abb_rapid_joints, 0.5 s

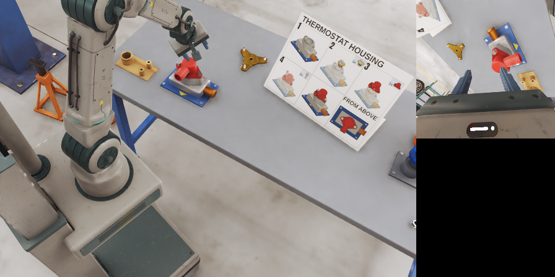R joints -8 13 7 125 -6 17 125, 526 124 232, 42 11 -90, -88 28 -38, 60. Torso joints 513. Base. Camera -93 -567 1144, 38 38 -84, 73 -68 2
MoveAbsJ [-8.4,12.9,7.1,124.7,-5.6,16.7,124.6], vmax, fine, tool0;
g_MoveTo 59.8;
Set_torso [512.7];
Set_base [0.0,0.0,0.0];

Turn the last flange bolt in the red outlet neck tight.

Stop;
